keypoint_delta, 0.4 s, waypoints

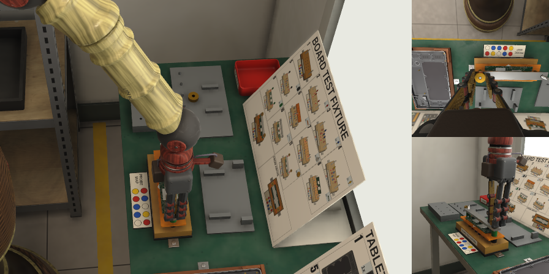R 15 1279 765, -1 100 1, -19 -1 98, 25. Camera 1386, 5 80 60, 100 -7 0

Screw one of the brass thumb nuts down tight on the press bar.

R501500500501499488496500508
